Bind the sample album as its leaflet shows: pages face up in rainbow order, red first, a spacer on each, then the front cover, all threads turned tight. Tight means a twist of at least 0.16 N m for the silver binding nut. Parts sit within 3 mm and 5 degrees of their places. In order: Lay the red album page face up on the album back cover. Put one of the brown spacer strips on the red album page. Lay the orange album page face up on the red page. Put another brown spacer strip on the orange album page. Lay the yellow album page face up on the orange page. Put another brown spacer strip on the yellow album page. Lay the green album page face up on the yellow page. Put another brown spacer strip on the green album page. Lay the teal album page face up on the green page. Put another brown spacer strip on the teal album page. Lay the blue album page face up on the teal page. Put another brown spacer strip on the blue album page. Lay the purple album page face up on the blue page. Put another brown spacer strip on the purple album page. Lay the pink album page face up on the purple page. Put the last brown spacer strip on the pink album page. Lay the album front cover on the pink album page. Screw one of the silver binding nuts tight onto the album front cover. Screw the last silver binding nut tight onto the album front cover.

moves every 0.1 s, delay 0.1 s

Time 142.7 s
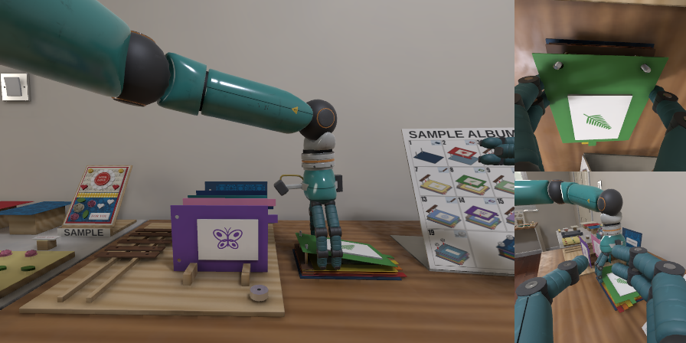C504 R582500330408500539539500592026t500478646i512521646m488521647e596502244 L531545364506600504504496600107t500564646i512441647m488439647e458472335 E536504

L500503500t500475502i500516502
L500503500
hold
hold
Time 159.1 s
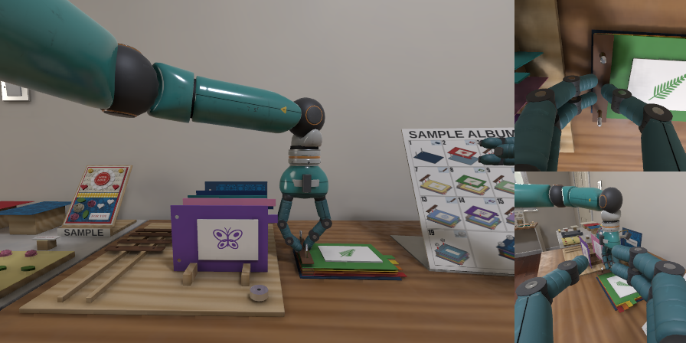C504 R582500330408500539539500592026t500478646i512521646m488521647e596502244 L523544364499600500600501495003t500510644i512489646m488489646e454476335 E536504

hold
hold
Lt500484492i500512495m500514494
Lt500493496i500506498m500507497
Lt500502500i500499500m500499500
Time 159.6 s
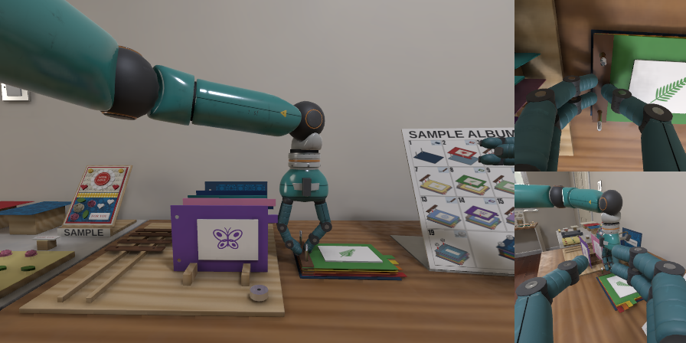C504 R582500330408500539539500592026t500478646i512521646m488521647e596502244 L523545364499600500600501495003t500510644i512489646m488489646e454477335 E536504

Lt500506501i500497501m500496501
Lt500506502i500496501
Lm500495501
L500497500t500502500m500498500
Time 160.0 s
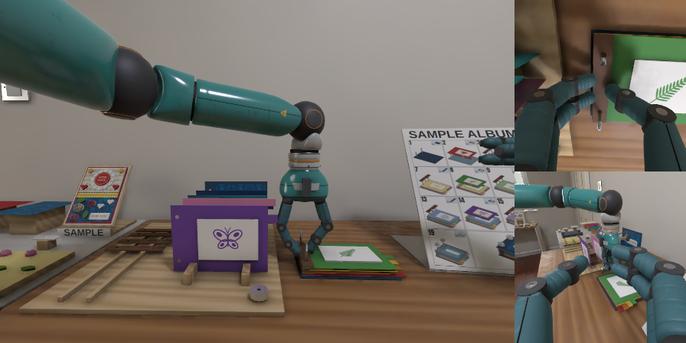C504 R582500330408500539539500592026t500478646i512521646m488521647e596502244 L523545364499600500600501495012t500515646i512486646m488486647e454477335 E536504

L500490500
L501478500500499500500m500501500
L501467500500496500500
L499465500500492500500e498480500
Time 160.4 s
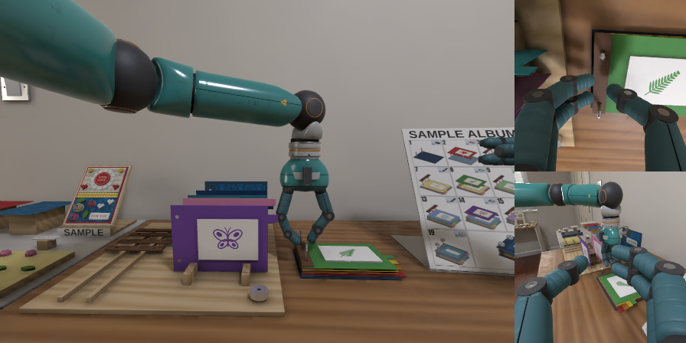C504 R582500330408500539539500592026t500478646i512521646m488521647e596502244 L523539364499600500600501496013t500516645i512486647m488485647e454475335 E536504

L498469500500486500500
L498475500499483500500
L497478500499482500500
L494479501500481500500
